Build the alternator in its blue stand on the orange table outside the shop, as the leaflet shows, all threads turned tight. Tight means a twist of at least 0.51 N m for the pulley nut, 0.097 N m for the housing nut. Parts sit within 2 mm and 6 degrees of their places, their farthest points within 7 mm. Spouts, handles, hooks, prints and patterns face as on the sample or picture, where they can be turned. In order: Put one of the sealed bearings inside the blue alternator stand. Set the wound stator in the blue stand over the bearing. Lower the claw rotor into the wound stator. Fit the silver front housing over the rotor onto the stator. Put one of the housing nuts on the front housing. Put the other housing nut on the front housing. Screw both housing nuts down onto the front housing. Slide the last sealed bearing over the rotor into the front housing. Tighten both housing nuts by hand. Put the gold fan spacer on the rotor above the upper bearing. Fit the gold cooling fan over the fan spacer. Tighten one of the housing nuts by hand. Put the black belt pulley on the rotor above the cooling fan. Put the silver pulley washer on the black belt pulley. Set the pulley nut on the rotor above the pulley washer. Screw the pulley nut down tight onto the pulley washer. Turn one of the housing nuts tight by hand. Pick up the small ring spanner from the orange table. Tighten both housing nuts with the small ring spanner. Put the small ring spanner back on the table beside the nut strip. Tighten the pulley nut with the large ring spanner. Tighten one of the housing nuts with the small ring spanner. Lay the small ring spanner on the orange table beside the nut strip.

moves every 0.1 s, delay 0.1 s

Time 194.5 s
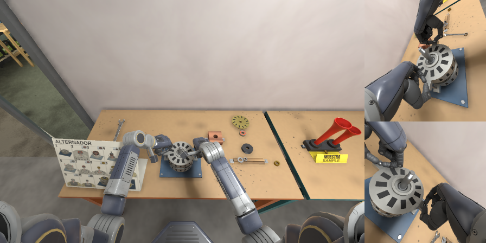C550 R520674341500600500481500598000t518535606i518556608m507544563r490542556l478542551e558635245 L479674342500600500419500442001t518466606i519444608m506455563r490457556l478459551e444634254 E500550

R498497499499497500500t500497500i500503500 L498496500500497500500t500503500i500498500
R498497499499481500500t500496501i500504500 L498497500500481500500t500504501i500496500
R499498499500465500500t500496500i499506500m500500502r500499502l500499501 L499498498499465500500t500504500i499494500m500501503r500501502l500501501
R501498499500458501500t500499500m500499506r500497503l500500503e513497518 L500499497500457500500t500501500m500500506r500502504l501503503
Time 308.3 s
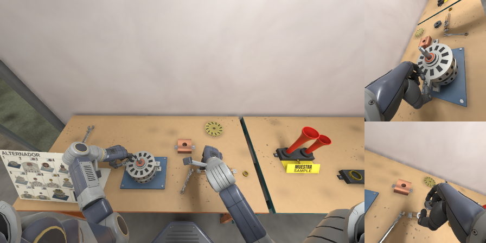C550 R524656322483598513526491596013t517527606i517567608m507543574r490540566l479539560e564632224 L428674326500600500420500441007t518469606i518436608m506457569r490459560l478460554e448634253 E500550

Li500501500m500499503r500500502l501501504
Lr500500502
hold
Lr500501501
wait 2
L500499500
hold
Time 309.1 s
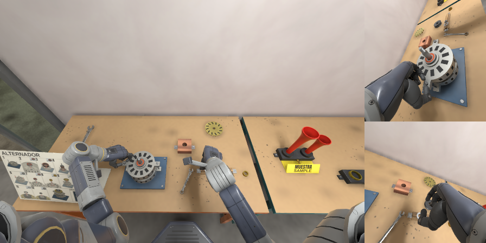C550 R524656322483598513526491596013t517527606i517567608m507543574r490540566l479539560e564632224 L428674326500600500420500441007t517469606i518437608m506456574r490460566l479461559e448634253 E500550

hold
hold
L500500498500476500500
L500500498500454500500
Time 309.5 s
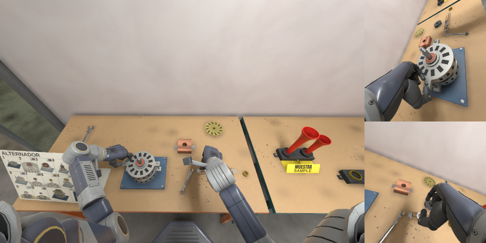C550 R524656322483598513526491596013t517527606i517567608m507543574r490540566l479539560e564632224 L428674327500600500422500437007t517469606i518437608m506456574r490460566l479461559e448634253 E500550

L500499497500448500500
L500498497500451501500
L500499498500454501500
L500499499501457501500
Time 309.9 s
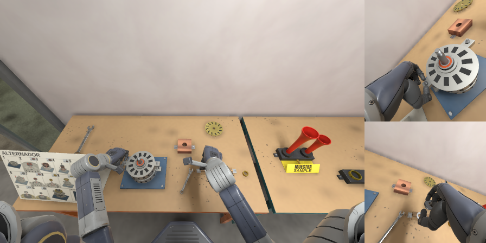C550 R524656322483598513526491596013t517527606i517567608m507543574r490540566l479539560e564632225 L428674326500600498485498401007t517469606i518437608m506456574r490460566l479461559e451634234 E500550

L500499499501458500500
L500499499501458500500
L500499499501458501500
L501499498500457501500
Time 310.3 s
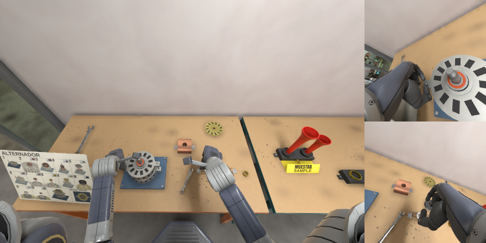C550 R524656322483598513526491596013t517527606i517567608m507543574r490540566l479539560e564632224 L428674326501600499546499411007t517469606i518437608m506456574r490460566l479461559e451633226 E500550

L500498498500452501500
L499498499501453501500
L499498499501471501500
L500499499500489500500
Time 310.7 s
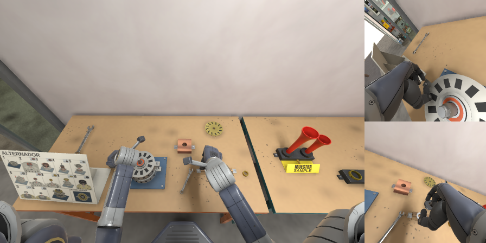C550 R524656322483598513526491596013t517527606i517567608m507543574r490540566l479539560e564632224 L428673326500600500590500457007t517469606i518437608m506456574r490460566l479461559e448635235 E500550

hold
hold
hold
hold
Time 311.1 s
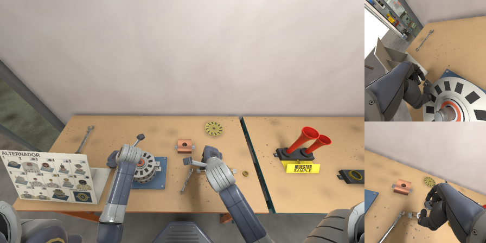C550 R524656322483598513526491596013t517527606i517567608m507543574r490540566l479539560e564632224 L428673325500600500592500461007t517469606i518437608m506456574r490460566l479461559e448635237 E500550

L499500499
L499501499
hold
hold
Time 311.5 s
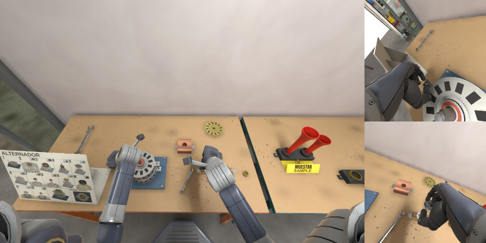C550 R524656322483598513526491596013t517527606i517567608m507543574r490540566l479539560e564632224 L428674325500600499592500461007t517469606i518437608m506456574r490460566l479461559e448635237 E500550

hold
Lt500495500i500505500
L501500499
Li500505500
Lt500502500i500505500
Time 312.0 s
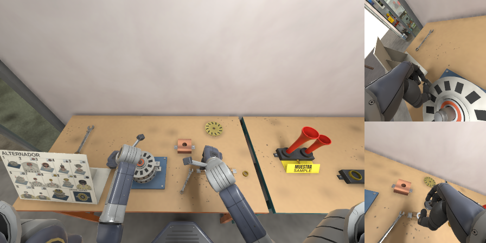C550 R524656322483598513526491596013t517527606i517567608m507543574r490540566l479539560e564632224 L428674325500600500592500461002t517466607i518441608m506456574r490460566l479461559e448635237 E500550

Lt500503500i500505500
Li500503500
Lt501495498i501505497m500500499r500500499l500500499
L501500499501501500500t502486493i503511492m500500497r500500497l500500498
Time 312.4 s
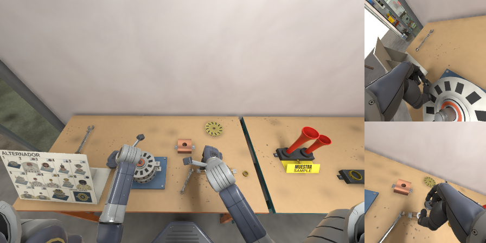C550 R524656322483598513526491596013t517527606i517567608m507543574r490540566l479539560e564632224 L428674325500600500592500461002t517468607i519445608m506456574r490460566l479461559e448635237 E500550

Lt503479488i504518486m500500497l501500497
L501500499500500500500t503478486i505520484m500500497r500500497
Lt503477485i505522483m500500497r500500497l501499497
Lm500500497r500500497
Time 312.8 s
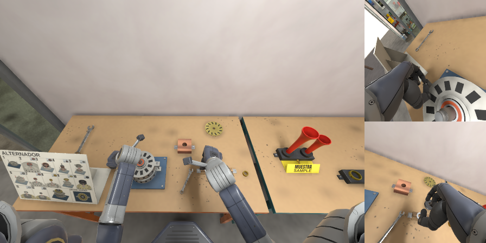C550 R524656322483598513526491596013t517527606i517567608m507543574r490540566l479539560e564632224 L428674325500600500592500460001t517466606i519444608m507456570r490460562l479461556e448635236 E500550

Lm500500497r500500497l500500498
Lt503477484m500500497r500499497l500500498
hold
Lm500500497r500499498l500499498
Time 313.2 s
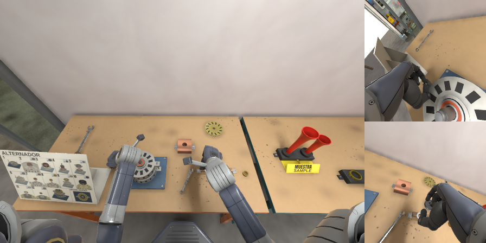C550 R524656322483598513526491596013t517527606i517567608m507543574r490540566l479539560e564632225 L428674325500600500592500460000t517465607i519444609m507456566r490460558l479460553e448635237 E500550

L500500499
hold
Lm500499499r499499499l500499499
hold
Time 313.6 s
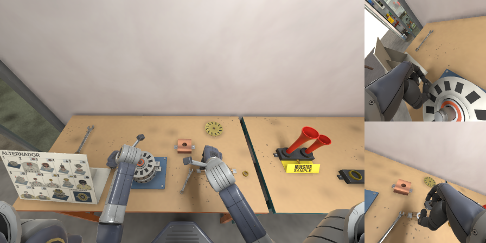C550 R524656322483598513526491596013t517527606i517567608m507543574r490540566l479539560e564632224 L428674325500600500592500460000t516465607i519444609m507456564r490459557l479459552e448635237 E500550

hold
Lr500498499
hold
hold
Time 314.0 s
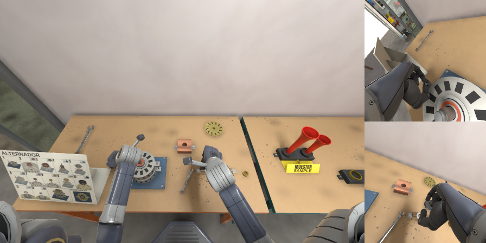C550 R524656322483598513526491596013t517527606i517567608m507543574r490540566l479539560e564632224 L428674325500600500592500460000t516465607i519444609m507455563r490457556l478459551e448635236 E500550

hold
L500501499500520500500
L499501499500536500500
L499500499500527500500
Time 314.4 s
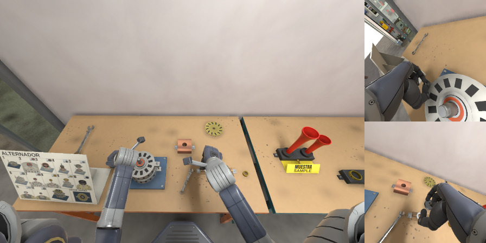C550 R524656322483598513526491596013t517527606i517567608m507543574r490540566l479539560e564632224 L428674325500600500583500444000t515465607i519444609m507455563r490457556l478459551e448634234 E500550

hold
hold
hold
hold
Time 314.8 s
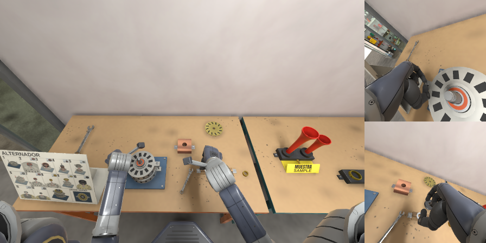C550 R524656322483598513526491596013t517527606i517567608m507543574r490540566l479539560e564632224 L428674326500600500573500431000t516465607i519444609m507455563r490457556l478459551e449634229 E500550

L500502499500519500500
L500502499500535500500
L499501499500528500500
hold
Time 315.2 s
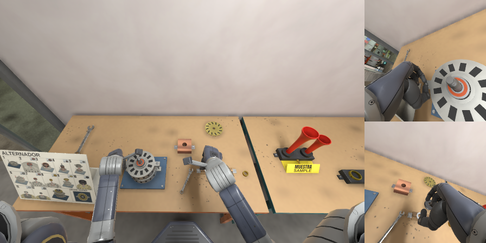C550 R524656322483598513526491596013t517527606i517567608m507543574r490540566l479539560e564632225 L428674326500600500549500413000t516465607i519444609m507455563r490457556l478459551e450633226 E500550

Lt505477484
hold
hold
L500502498500517500500
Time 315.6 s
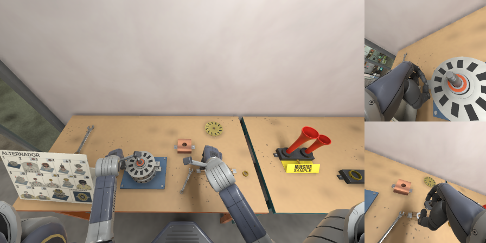C550 R524656322483598513526491596013t517527606i517567608m507543574r490540566l479539560e564632224 L428674326500600500545500411001t516465607i519444609m507455563r490457556l478459551e450633226 E500550

L500503499500534500500
L500502499500529500500
hold
L501502498500503500500
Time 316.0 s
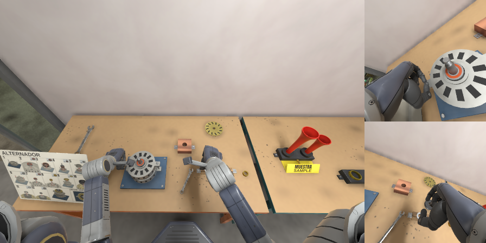C550 R524656322483598513526491596013t517527606i517567608m507543574r490540566l479539560e564632225 L428673326500600500512500401001t519465607i519444609m507455563r490457556l478459551e451633227 E500550

hold
hold
L501503498499518500500
L501503499499534500500
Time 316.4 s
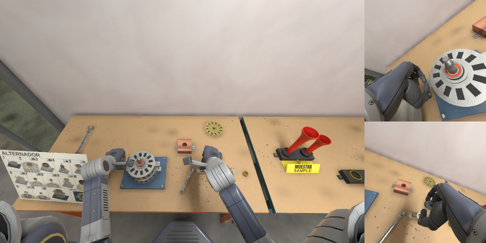C550 R524656322483598513526491596013t517527606i517567608m507543574r490540566l479539560e564632225 L428673326500600500509500400001t520465607i518444609m507455563r490457556l478459551e451633227 E500550

L502503499500528500500
L502503498500513499500
hold
hold
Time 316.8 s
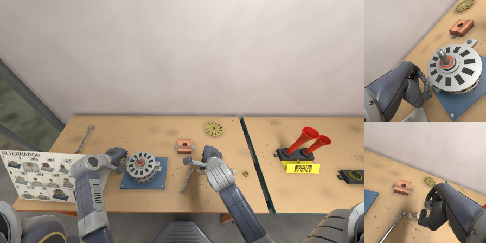C550 R524656322483598513526491596013t517527606i517567608m507543574r490540566l479539560e564632224 L428674327500600501477501403000t521465607i519444608m507455563r490457556l478459551e452634233 E500550

hold
L503503497500510500500
L504503497500518500500
L504503497499514500500
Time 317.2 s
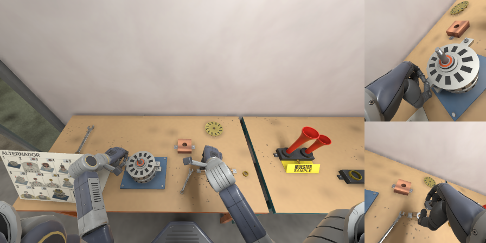C550 R524656322483598513526491596013t517527606i517567608m507543574r490540566l479539560e564632224 L428674327500600501468501405000t521464607i519444609m507455563r490457556l478459551e452634235 E500550

L503503497499506500500
hold
hold
hold
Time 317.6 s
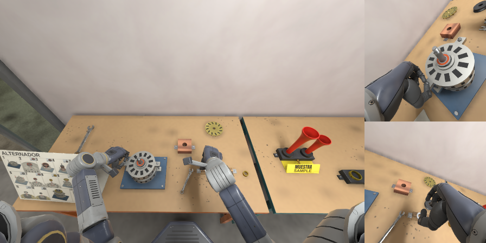C550 R524656322483598513526491596013t517527606i517567608m507543574r490540566l479539560e564632224 L428674327500600501461501408000t521464607i519444609m507455563r490457556l478459551e451635238 E500550

hold
hold
hold
Lt499478484
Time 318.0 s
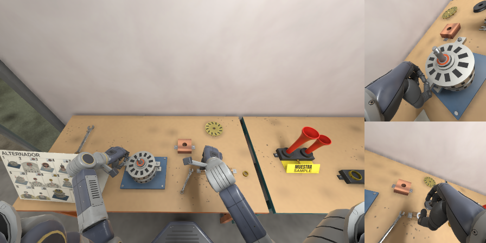C550 R524656322483598513526491596013t517527606i517567608m507543574r490540566l479539560e564632224 L428674327500600501461501408000t521464607i519444609m507455563r490457556l478459551e451635238 E500550

hold
hold
hold
hold
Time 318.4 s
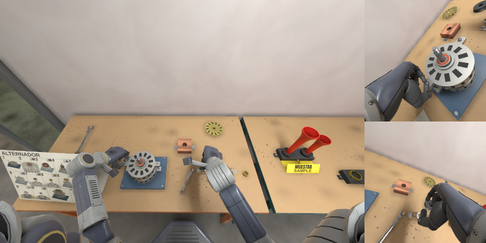C550 R524656322483598513526491596013t517527606i517567608m507543574r490540566l479539560e564632224 L428674327500600501461501408000t520464607i519444609m507455563r490457556l478459551e451635238 E500550

hold
hold
hold
hold
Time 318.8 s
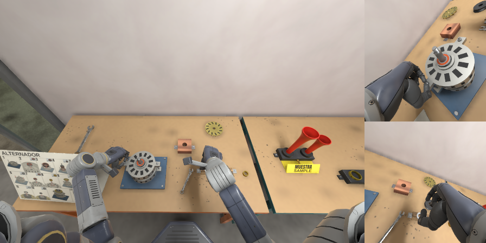C550 R524656322483598513526491596013t517527606i517567608m507543574r490540566l479539560e564632224 L428674327500600501461501408000t520464607i519444609m507455563r490457556l478459551e451635238 E500550

hold
hold
L503503497499510500500
L503503497499519500500
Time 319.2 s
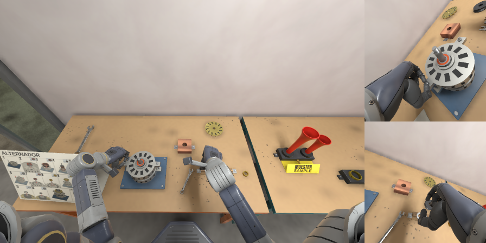C550 R524656322483598513526491596013t517527606i517567608m507543574r490540566l479539560e564632224 L428674327500600501459501409000t520464607i518444609m507455563r490457556l478459551e451635238 E500550

L503503497499515500500
hold
hold
L503503496500510500500
